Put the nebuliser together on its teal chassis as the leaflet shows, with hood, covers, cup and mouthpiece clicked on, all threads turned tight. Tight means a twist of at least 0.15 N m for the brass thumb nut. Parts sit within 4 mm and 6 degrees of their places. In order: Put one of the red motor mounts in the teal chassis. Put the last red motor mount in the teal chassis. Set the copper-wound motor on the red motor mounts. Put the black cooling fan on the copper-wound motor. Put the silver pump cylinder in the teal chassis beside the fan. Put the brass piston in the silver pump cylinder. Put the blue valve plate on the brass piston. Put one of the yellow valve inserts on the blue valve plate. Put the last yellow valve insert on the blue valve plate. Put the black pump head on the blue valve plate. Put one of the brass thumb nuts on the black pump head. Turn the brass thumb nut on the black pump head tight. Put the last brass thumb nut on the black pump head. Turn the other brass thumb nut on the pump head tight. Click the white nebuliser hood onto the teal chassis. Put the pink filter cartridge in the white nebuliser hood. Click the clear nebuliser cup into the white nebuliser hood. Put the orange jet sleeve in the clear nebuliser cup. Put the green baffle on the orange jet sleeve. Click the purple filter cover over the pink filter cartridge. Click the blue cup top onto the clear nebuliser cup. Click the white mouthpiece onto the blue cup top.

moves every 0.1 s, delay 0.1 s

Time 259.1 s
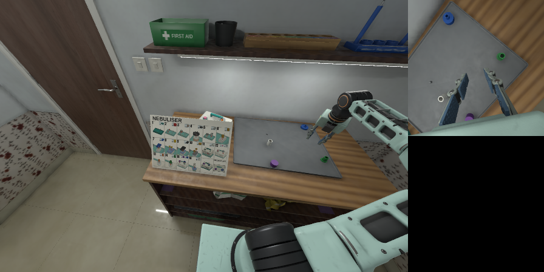C545 R655634374519596520570501429046e621566275

R545519484500503499500e505517500
R540522486500503499500e504517501
R527521491
R514517496500501499500
R505510499
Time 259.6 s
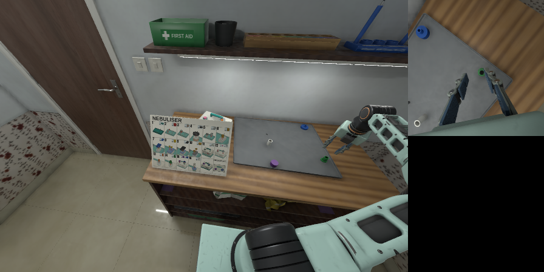C545 R678645366520596519567501425046e623576275

R501503500
hold
hold
R502507497499500500500
R503515494
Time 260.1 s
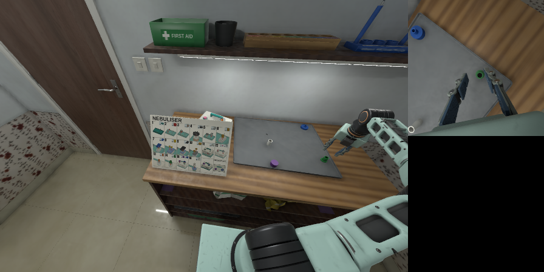C545 R679647366521596519566500425046e623577275

R502519496
R501518498
R500514500
R500510500e501508500
R500507500
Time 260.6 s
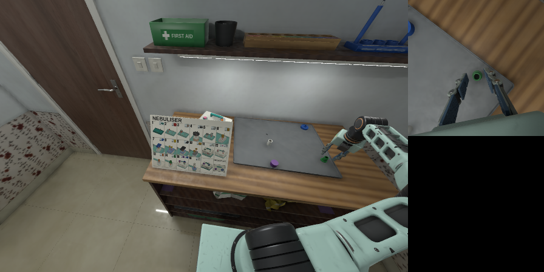C545 R680656364521596518566500425046e624581274

R500505500
hold
hold
R500500500500500500460
R500500500500500500460
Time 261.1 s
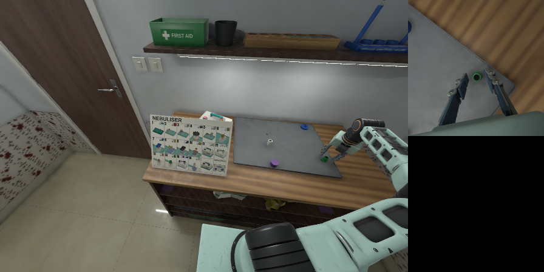C545 R680658364521596518566500425046e624582274

R500500500500500500460
R500500500500500500463
hold
hold
hold
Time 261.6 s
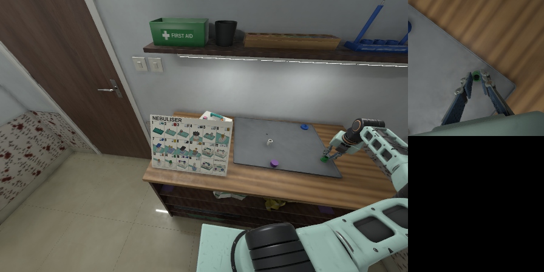C545 R680658364521596518566500425022e624581274

hold
R499489500
R496477501
R486470504
R476470509500498501500e498485497
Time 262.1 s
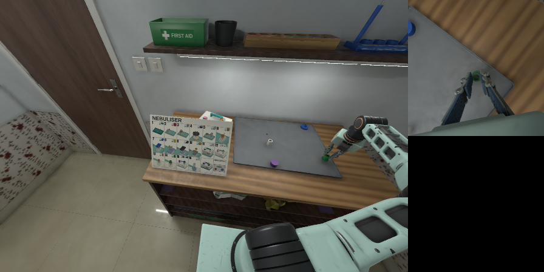C545 R678651364521596518566500425021e623576274

R466473513501497502500
R460475515501498502500
R456478515501498502500
R454481516501497502500e496487502
R454484517501497502500e496491504
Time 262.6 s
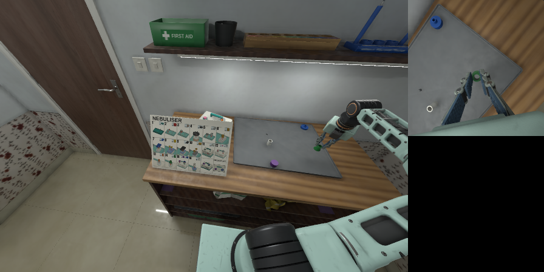C545 R657637372519596521569502428021e622567273

R453485517501497502500e495489507
R453485517501497502500e495490508
R452487517502497502500e495492510
R452489517501497502500e493491512
R452488518501497502500e492491514
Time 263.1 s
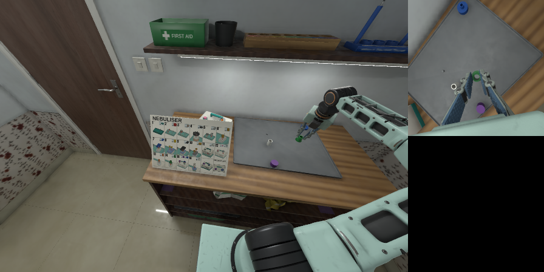C545 R634630381516596524573505432021e619563277

R453489517501497502500e492492515
R453490517501497502500e492493516
R452491517502497502500e491493517
R452491517502497502500e490494519
R452491517501497502500e489497521
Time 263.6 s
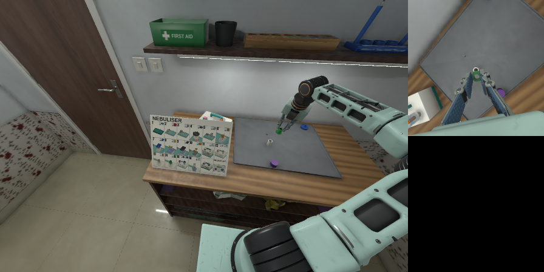C545 R605624392511595528576510436021e613557288

R452492518501497502500
R451493518501497502500
R452493517502497502500e485496523
R452493517502497502500e485499523
R452494517501496502500e483499523
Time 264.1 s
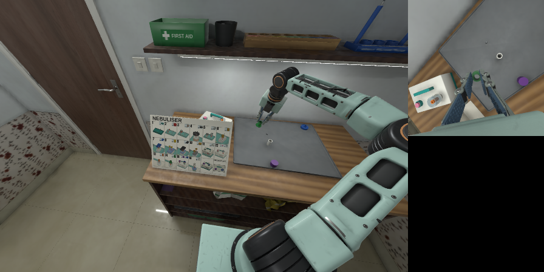C545 R578620402506595530580513441021e605555301

R451494518501496502500e480499525
R451495518502497502500e479500525
R452496517502497502500e478501524
R452498517502497502500e477501524
R453499517501497502500e475502524
